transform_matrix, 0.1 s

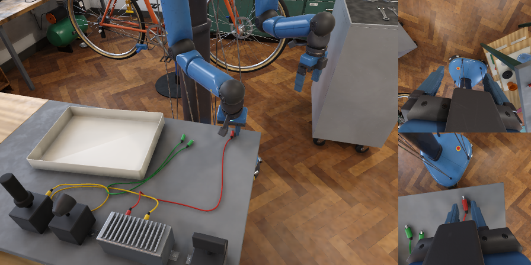R 389 -212 892, -19 23 -95, 78 63 0, 30. L 446 115 982, 0 0 -100, 0 -100 0, 94. Base. Camera 914 -737 1573, -59 43 -68, 61 79 -4
right matrix: -0.598 0.778 -0.191 0.389 0.744 0.628 0.230 -0.212 0.299 -0.005 -0.954 0.892; gripper: 0.030
left matrix: 1.000 0.000 0.000 0.446 0.000 -1.000 0.000 0.115 0.000 0.000 -1.000 0.982; gripper: 0.094
base: 0.000 0.000 0.000

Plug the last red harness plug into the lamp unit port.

right matrix: -0.593 0.782 -0.191 0.388 0.746 0.623 0.235 -0.212 0.303 -0.004 -0.953 0.877
left matrix: 1.000 0.000 0.000 0.447 0.000 -1.000 0.000 0.114 0.000 0.000 -1.000 0.982
